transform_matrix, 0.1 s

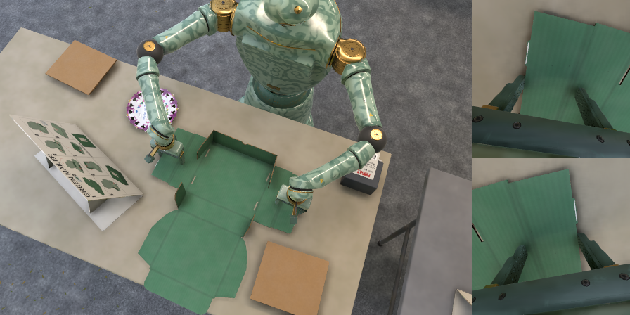R 645 -232 760, 0 4 -100, 1 -100 -4, 81. L 644 247 761, 0 -5 -100, 1 -100 5, 82. Base. Camera 1118 223 2140, -38 -15 -91, -40 92 1
right matrix: 1.000 0.008 0.001 0.645 0.008 -0.999 0.041 -0.232 0.002 -0.041 -0.999 0.760; gripper: 0.081
left matrix: 1.000 0.011 -0.002 0.644 0.011 -0.999 -0.046 0.247 -0.002 0.046 -0.999 0.761; gripper: 0.082
base: 0.000 0.000 0.000

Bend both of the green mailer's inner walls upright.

right matrix: 1.000 0.011 0.002 0.644 0.011 -0.998 0.060 -0.222 0.003 -0.060 -0.998 0.778; gripper: 0.080
left matrix: 1.000 0.007 -0.001 0.643 0.007 -0.998 -0.065 0.237 -0.002 0.065 -0.998 0.778; gripper: 0.080
